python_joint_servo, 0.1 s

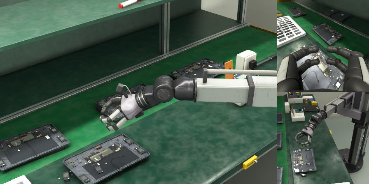R joints -89 147 147 -1 -31 87, 64 983 167, 2 85 -52, 100 2 7, 17, tips 18 -17 131, 18 16 130, -18 16 130, -18 -16 130. Torso joints 726. Camera -1164 749 978, 87 8 -49, 8 -100 -2
arm.servo_j([-1.559, 0.147, 0.147, -0.022, -0.549, 1.511])
arm.gripper.move(0.017)
arm.move_thumb(0.018, -0.017, 0.131)
arm.move_index(0.018, 0.016, 0.130)
arm.move_middle(-0.018, 0.016, 0.130)
arm.move_ring(-0.018, -0.016, 0.130)
torso.move(0.726)

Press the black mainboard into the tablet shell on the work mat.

arm.servo_j([-1.559, 0.146, 0.146, -0.023, -0.534, 1.511])
arm.move_thumb(0.018, -0.017, 0.130)
arm.move_index(0.018, 0.016, 0.131)
arm.move_middle(-0.018, 0.016, 0.131)
torso.move(0.698)
